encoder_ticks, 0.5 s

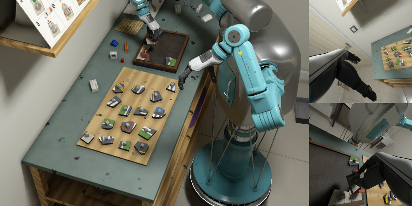R joints 117 74 -119 90 -50 90 70, 389 -401 121, 1 0 -100, -50 86 0, 5, tips 15 32 124, 15 61 125, 6 44 72. L joints 135 61 -63 107 98 -115 48, 387 310 475, 0 0 -100, -100 0 0, 96, tips 15 12 123, 21 -106 124, 4 -106 125. Torso joints 271. Base. Camera 781 1353 1509, -16 -68 -72, -98 21 2
3378,2891,697,3073,1484,3072,2847,5,15,32,124,15,61,125,6,44,72,3587,2742,1327,3264,3162,740,2590,96,15,12,123,21,-106,124,4,-106,125,271,0,0,2048

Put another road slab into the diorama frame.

3358,3030,713,2942,1470,3059,2882,3,15,34,124,16,60,126,6,43,72,3587,2741,1326,3264,3162,740,2589,96,15,12,123,21,-106,124,4,-106,125,271,0,0,2048
